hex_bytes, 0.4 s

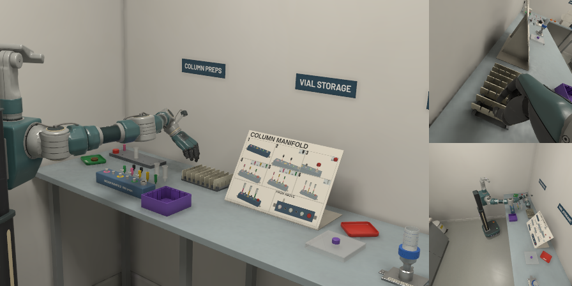R -72 702 2277, 22 94 26, 75 0 -66, 2, tips 15 35 124, 16 59 125, 6 44 74, -10 40 66, -22 39 59. Base. Camera 1633, 1 27 96, 100 -3 0

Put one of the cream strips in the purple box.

75E7A998080B7FC7E8FAE800800800800800800800800800800800800800800800800800800
